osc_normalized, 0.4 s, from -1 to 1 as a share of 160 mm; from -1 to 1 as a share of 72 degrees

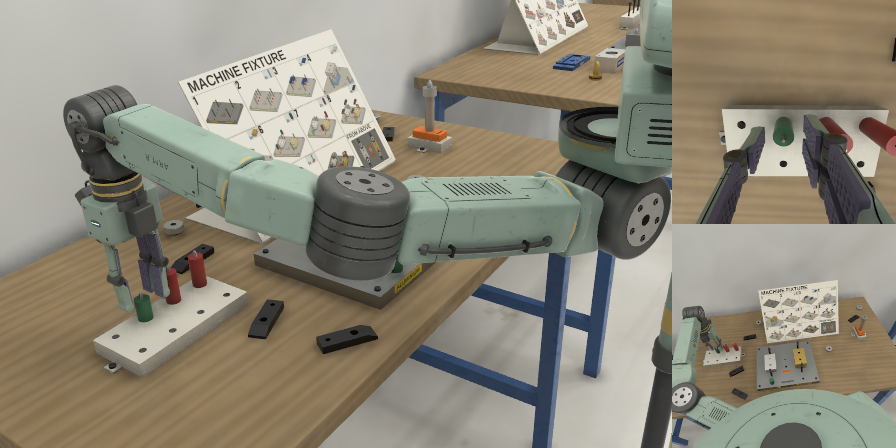R 813 189 68, 0 0 -100, -28 -96 0, 39. Base. Camera 241 872 581, 33 -83 -45, -94 -35 -6

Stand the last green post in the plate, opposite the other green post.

[0.005, 0.001, -0.095, 0.000, 0.000, 0.000, 0.74, 0.000, 0.000, 0.000]
